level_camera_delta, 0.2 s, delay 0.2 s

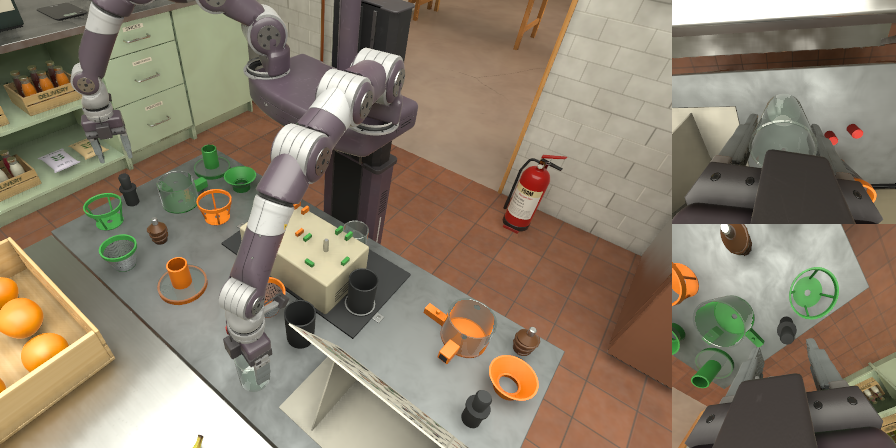R -591 709 1013, 1 100 1, -93 1 -38, 62. L -138 837 457, -1 100 -1, -61 0 79, 72. Base. Camera 903, 3 68 73, 100 -4 0

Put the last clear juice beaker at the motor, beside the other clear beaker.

R500500500 L507462506500500500490 B500500500
